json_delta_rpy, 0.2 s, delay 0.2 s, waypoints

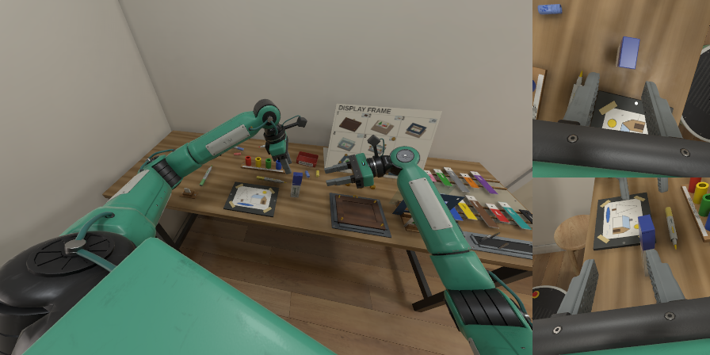R 619 60 164, -31 85 -41, 94 35 1, 50. L 610 206 160, 14 -35 -92, -93 -37 0, 44. Base. Head 28 44. Camera 129 40 589, 63 34 -70, 47 -88 0

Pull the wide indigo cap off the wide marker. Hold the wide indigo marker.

{"right": {"position": {"x": 23.9, "y": 49.1, "z": -71.3}, "rotation": {"roll": -0.7, "pitch": 0.3, "yaw": 1.5}}, "left": {"position": {"x": 0.9, "y": -1.0, "z": -1.8}, "rotation": {"roll": -0.4, "pitch": -0.1, "yaw": -0.3}}, "base": {"forward": 0.3, "left": -0.2, "turn_left": 0.0}}
